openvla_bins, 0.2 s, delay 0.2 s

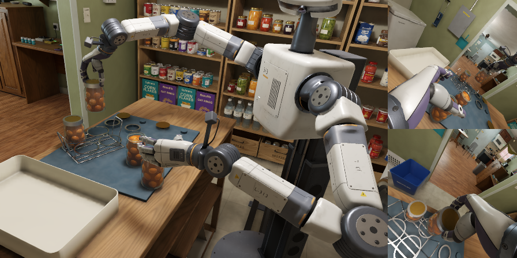R -391 -188 1078, -8 89 45, -88 -28 40, 65, tips 15 7 125, 24 87 126, 6 87 125, -10 43 56, -22 42 51. L -96 30 803, -34 -20 92, 94 -9 33, 95, tips 15 9 124, 21 -101 126, 4 -102 126, -13 -103 122, -28 -102 104. Base. Camera 623, 8 -89 -45

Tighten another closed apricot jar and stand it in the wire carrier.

127 138 133 129 129 126 134 128 126 128 128 128 128 128 128 128 128 128 128 128 128 128 128 128 128 128 128 128 253 128 128 128 128 128 128 128 128 128 128 128 128 128 128 128 128 128 128
